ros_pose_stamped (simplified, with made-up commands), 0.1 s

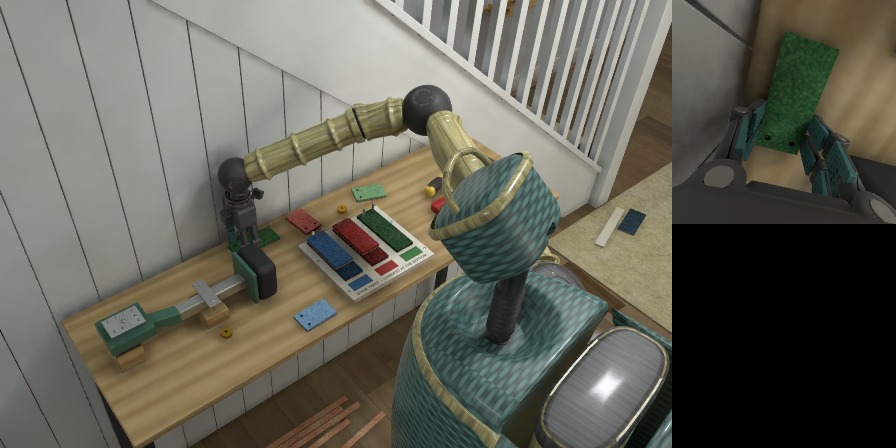R 835 -92 20, -1 0 -100, -99 16 1, 55. Camera -238 686 1289, 51 -53 -68, -72 -69 1
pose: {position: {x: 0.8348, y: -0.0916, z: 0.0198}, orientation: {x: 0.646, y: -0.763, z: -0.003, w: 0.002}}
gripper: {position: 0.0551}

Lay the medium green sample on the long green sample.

pose: {position: {x: 0.8296, y: -0.0984, z: 0.0508}, orientation: {x: 0.629, y: -0.777, z: -0.003, w: 0.001}}
gripper: {position: 0.0454}
